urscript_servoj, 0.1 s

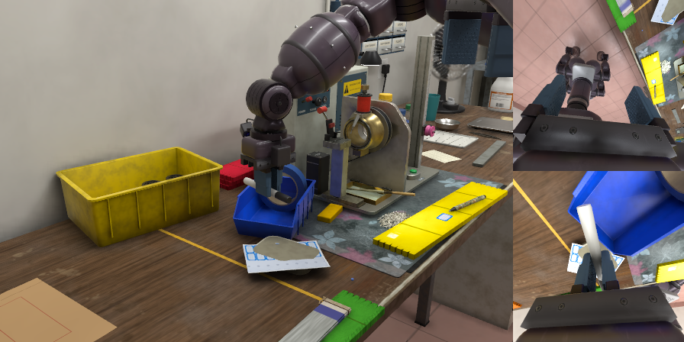R joints 116 78 -123 89 111 -53 80, 689 -423 118, 1 1 -100, -84 -55 -2, 13. L joints 113 30 -50 109 -77 112 -73, 482 -71 403, 0 0 -100, 0 -100 0, 94. Torso joints 154. Camera 761 462 468, -5 -94 -34, -100 6 0
servoj([2.0242, 1.3648, -2.1417, 1.5548, 1.9301, -0.9315, 1.4042]) # right
rq_move(221) # right
servoj([1.9772, 0.5182, -0.8667, 1.9090, -1.3476, 1.9529, -1.2673]) # left
rq_move(0) # left
set_torso([0.154])

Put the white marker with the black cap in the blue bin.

servoj([2.0142, 1.3980, -2.1493, 1.5325, 1.9432, -0.9320, 1.5087]) # right
rq_move(254) # right
servoj([1.9765, 0.5182, -0.8671, 1.9085, -1.3480, 1.9526, -1.2682]) # left
